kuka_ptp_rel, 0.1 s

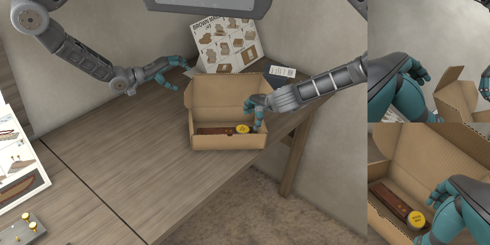R joints -44 55 -50 114 101 32 -75, 69 -175 134, 8 14 -99, 89 44 13, 63, tips 15 8 124, 21 86 126, 4 86 126, -13 86 121. L joints -38 51 -41 104 -1 49 14, 121 94 242, 29 -78 -55, -38 44 -82, 71, tips 15 -4 125, 21 -89 125, 4 -89 125, -13 -90 121. Torso joints 652. Base. Camera -967 -103 966, 75 13 -65, 17 -98 1

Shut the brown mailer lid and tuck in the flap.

R: PTP_REL {A1 3.38, A2 5.17, A3 -3.73, A4 -1.33, A5 -10.47, A6 1.41, A7 13.44}
R: GRIP(67.6)
R: SET_thumb({thumb_x 0.1, thumb_y -2.2, thumb_z -0.8})
R: SET_index({index_x 0.0, index_y 2.3, index_z 0.0})
R: SET_middle({middle_x 0.0, middle_y 2.4, middle_z 0.0})
R: SET_ring({ring_x 0.5, ring_y 2.4, ring_z 0.0})
L: PTP_REL {A1 0.05, A2 -0.04, A3 -0.02, A4 0.04, A5 -0.02, A6 -0.06, A7 0.02}
